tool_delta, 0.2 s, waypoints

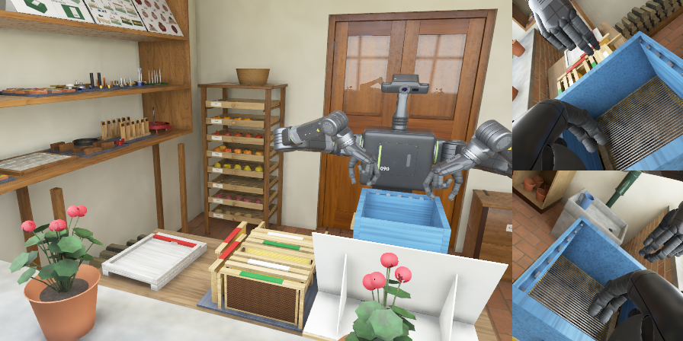R 366 376 1201, 0 100 0, 95 0 -32, 34, tips 15 22 124, 24 71 125, 6 71 125, -10 40 66, -22 39 60. L 574 376 1063, 0 100 0, 95 0 -33, 35, tips 15 -22 124, 24 -72 125, 6 -72 126, -10 -40 66, -21 -39 59. Base. Camera 785, 0 27 96, 100 -1 0

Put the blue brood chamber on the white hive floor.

R500499500500500500501t500500500i500500500m500500500r500500500l500500500 L500499500500500500501t500500500i500499500m500500500r500500500l500500499 B500523500
